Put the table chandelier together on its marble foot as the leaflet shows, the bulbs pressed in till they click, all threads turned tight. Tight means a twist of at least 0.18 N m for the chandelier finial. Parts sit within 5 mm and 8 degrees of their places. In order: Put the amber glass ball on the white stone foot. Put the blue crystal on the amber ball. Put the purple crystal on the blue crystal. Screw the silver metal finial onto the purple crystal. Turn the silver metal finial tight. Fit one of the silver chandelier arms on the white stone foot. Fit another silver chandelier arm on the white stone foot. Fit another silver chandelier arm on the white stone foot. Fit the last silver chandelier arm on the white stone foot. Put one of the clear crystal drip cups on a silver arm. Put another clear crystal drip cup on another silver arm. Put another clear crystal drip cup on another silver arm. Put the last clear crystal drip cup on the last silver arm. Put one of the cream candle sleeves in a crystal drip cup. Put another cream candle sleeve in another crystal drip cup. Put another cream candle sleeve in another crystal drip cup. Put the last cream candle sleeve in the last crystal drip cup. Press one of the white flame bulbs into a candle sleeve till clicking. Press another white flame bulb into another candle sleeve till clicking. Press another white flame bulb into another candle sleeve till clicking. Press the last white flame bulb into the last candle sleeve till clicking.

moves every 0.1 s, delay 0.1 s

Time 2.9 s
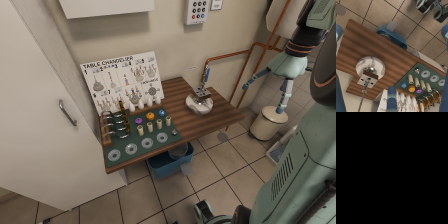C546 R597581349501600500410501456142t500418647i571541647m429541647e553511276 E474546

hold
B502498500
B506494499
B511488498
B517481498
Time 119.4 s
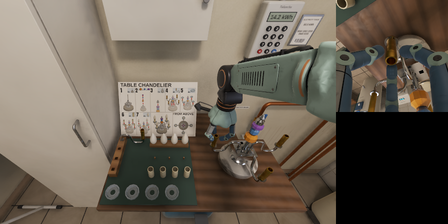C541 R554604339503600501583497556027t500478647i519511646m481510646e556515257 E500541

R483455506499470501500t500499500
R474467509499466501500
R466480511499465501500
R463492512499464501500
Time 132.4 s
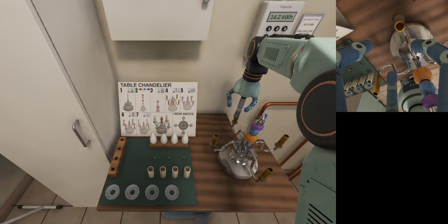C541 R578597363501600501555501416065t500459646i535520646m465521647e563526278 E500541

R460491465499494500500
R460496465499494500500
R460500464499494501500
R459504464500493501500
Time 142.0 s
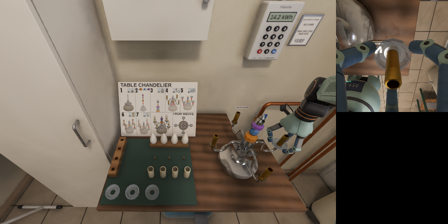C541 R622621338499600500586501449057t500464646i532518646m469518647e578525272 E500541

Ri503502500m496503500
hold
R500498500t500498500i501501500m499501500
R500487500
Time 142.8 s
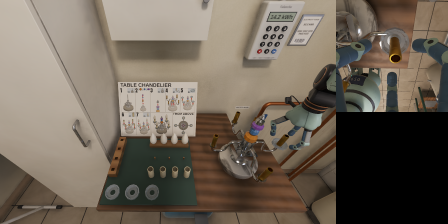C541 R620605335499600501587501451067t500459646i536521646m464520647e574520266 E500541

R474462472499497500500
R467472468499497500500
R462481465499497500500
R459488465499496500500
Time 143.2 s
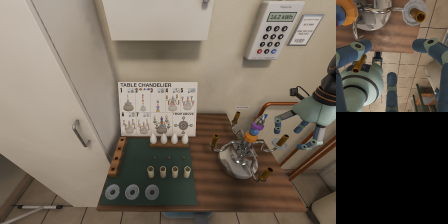C541 R609593324500600501589500455067t500459646i536521646m464520647e565514254 E500541

R456494466499496501500
R454499468499496501500
R453503470500496501500
R452507472500496501500
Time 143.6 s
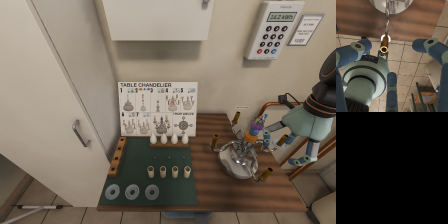C541 R587591308500600501592500461067t500459646i536521646m464520647e553510230 E500541

R451509474499496501500
R450511476499495501500
R449513478499495501500
R449515481499495501500
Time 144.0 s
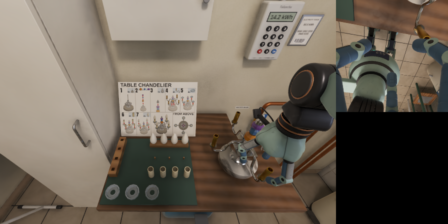C541 R565596297501600501595500468067t500459646i536521646m464520647e554510215 E500541

R448516484500495501500
R448516486500496501500
R447518487500496501500
R446519490499495501500
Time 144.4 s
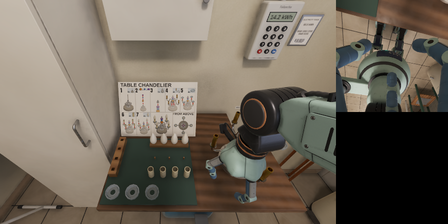C541 R543603291501600501597499474067t500459646i536521646m464520647e566511213 E500541

R447520492499495501500
R446521494500495502500
R446521496500495502500
R447521498500496501500
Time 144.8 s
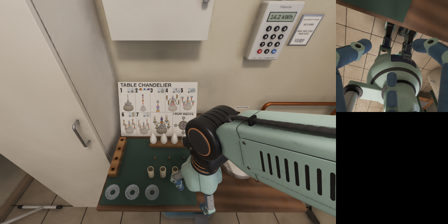C541 R521611289501600501598499482067t500459646i536521646m464520647e568510228 E500541

R446522500500496501500
R447523503499495502500
R447523504499496502500
R447523506500496501500
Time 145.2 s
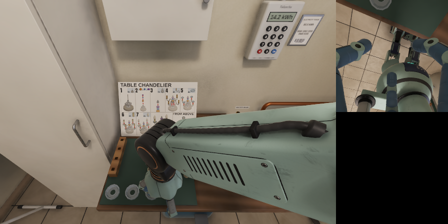C541 R498620290501600500599499488067t500459646i536521646m464520647e554511244 E500541

R448523508500496501500
R449524511500496501500
R449525513500496501500
R450526514500496501500
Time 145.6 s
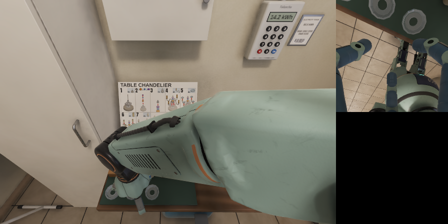C541 R476630295501600500600499494067t500459646i536521646m464520647e535518257 E500541

R451526516501497501500
R453527517501497501500
R457527518
R467524515500498501500
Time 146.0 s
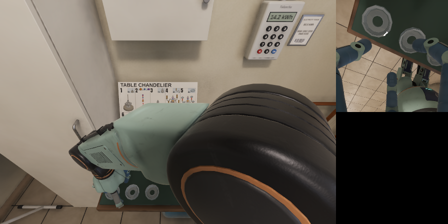C541 R456641302501600500600499498067t500459646i536521646m464520647e517529267 E500541

R479518510
R490512505
R496507501
hold
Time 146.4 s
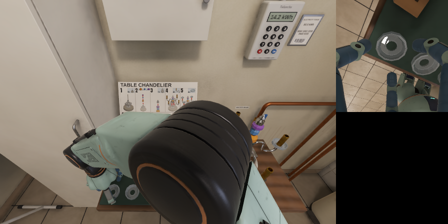C541 R450646305501600500600499499067t500459646i536521646m464520647e511535270 E500541

hold
hold
R500506500
R500512500
R500515500
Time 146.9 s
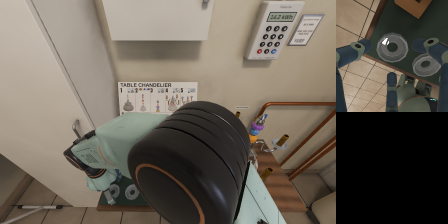C541 R450648305500600500600500499067t500459646i536521646m464520647e510536270 E500541

R500514500
R500508500
hold
hold
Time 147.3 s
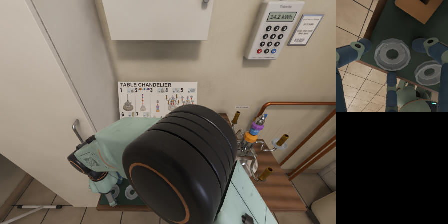C541 R450653305500600500600500499067t500459646i536521646m464520647e509537271 E500541

Rt500504500i496498500m504498500
hold
Rt500504500i496498500m504498500
Rt500504500i496498500m505498500
Rt500504500i496498500m505498500
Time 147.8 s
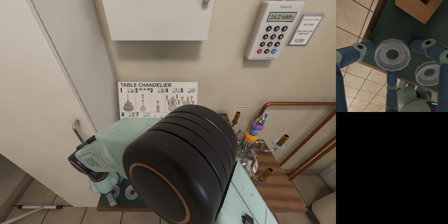C541 R450653305500600500600500499059t500462646i532519646m468519647e509537271 E500541

Rt500504500i496498500m504497500
Rt500504500i499499500m500499500
Rt500501500i497498499m503498499
Rt500505499i492495498m509495497
Rt500509497i486492496m515492495
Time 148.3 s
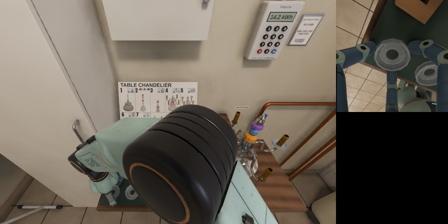C541 R450653305500600500600500499053t500466647i530518646m470517647e509537271 E500541

R500499501t500511497i486492496m515492495
R503489503
R507478506
R517471514i486493495
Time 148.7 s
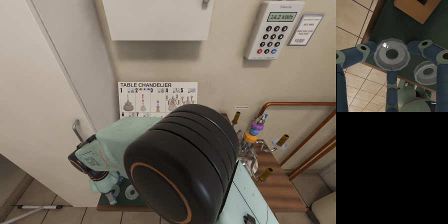C541 R451649306500600500600500500051t500466646i529517646m472516646e512535270 E500541

R527469522
R534471527
R538475528
R539477529
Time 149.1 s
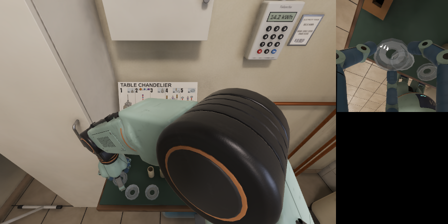C541 R463637315500600500600500499051t500466646i529517646m472516646e523528270 E500541

R539479528500500500500
R541481528
R542482527
R543482527
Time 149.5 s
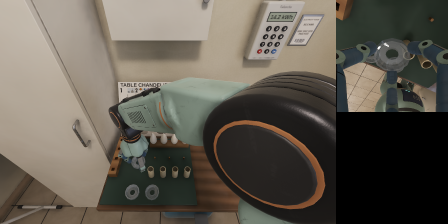C541 R481628327499600500600501499051t500466646i529517646m472516646e533525270 E500541

R543483527
R544483526
R544485525
R545485524
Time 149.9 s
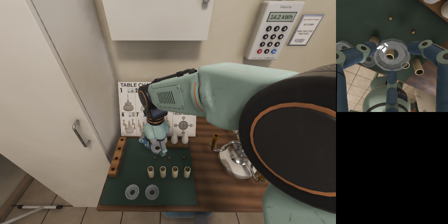C541 R498621337499600500600501499051t500466646i529517646m472516646e540523271 E500541

R545485524
R545486523499500499500
R546486523
R546487523
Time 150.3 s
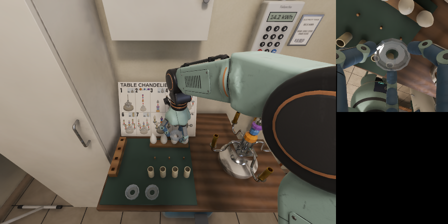C541 R521614349500600499600500499051t500466646i529517646m472516646e547523273 E500541

R547487522
R547488521
R548488520
R548489519
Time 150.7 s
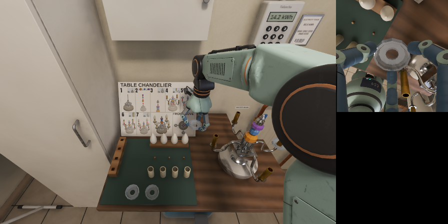C541 R541608358500600499600500499051t500466646i529517646m472516646e553525277 E500541

R549489519
R548490518
R549491517
R550492516
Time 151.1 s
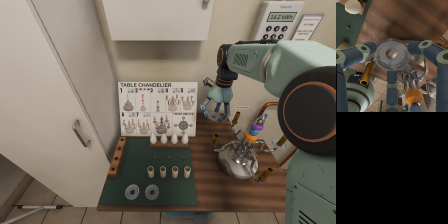C541 R563603366500600499600500499051t500466646i529517646m472516646e560529283 E500541

R549494515
R541497512
R532500509
R523502506
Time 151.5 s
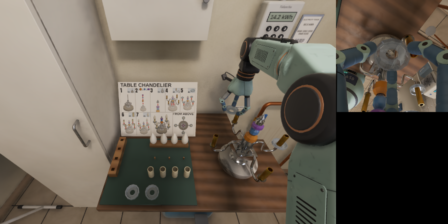C541 R582601372500600498600500499051t500466646i529517646m472516646e567535288 E500541

R516504504
R509505502
R504504501
R502503501
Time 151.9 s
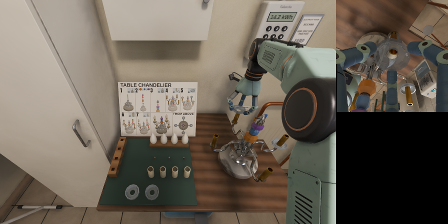C541 R589603373500600499600500499051t500466646i529517646m472516646e569536290 E500541

Rt500510497i487492496m514494496
hold
hold
R500501499
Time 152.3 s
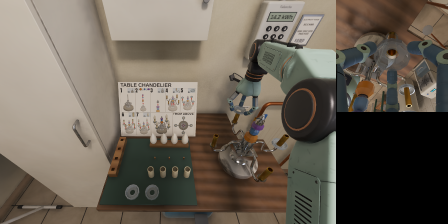C541 R589603373501600499600499499051t500466646i530517646m472517646e569537290 E500541

R501503499
R501504500500500501500
R500504500
R500506500i486493495m512492496
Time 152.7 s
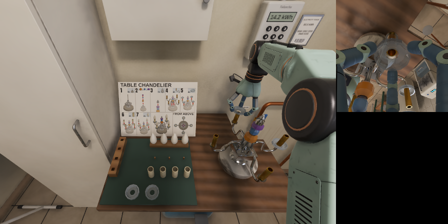C541 R589605373500600499600500499051t500467646i530516646m472517646e569537290 E500541

R500508499
R500506499
hold
hold
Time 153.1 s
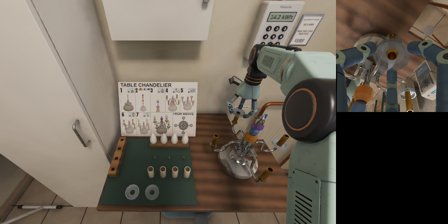C541 R589607373500600499600500499051t500466646i529517646m471516646e569537290 E500541

R500507500
R500515500
R500522500
R500524500
